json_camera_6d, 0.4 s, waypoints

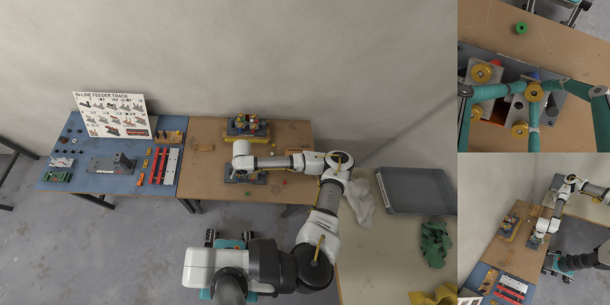R 57 122 1131, 0 45 89, -97 -22 11, 22, tips 0 -17 198, 15 8 198, -15 9 199. Base. Camera 1168, 0 -45 -89
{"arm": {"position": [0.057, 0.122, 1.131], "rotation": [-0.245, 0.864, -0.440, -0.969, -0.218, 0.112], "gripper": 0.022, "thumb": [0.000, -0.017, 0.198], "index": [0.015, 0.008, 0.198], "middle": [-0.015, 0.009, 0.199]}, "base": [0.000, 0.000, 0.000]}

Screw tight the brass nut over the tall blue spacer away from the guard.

{"arm": {"position": [0.057, 0.122, 1.131], "rotation": [-0.966, 0.232, -0.116, -0.259, -0.859, 0.441], "gripper": 0.008, "thumb": [0.000, -0.003, 0.193], "index": [-0.005, -0.002, 0.190], "middle": [0.005, -0.005, 0.191]}, "base": [0.000, 0.000, 0.000]}
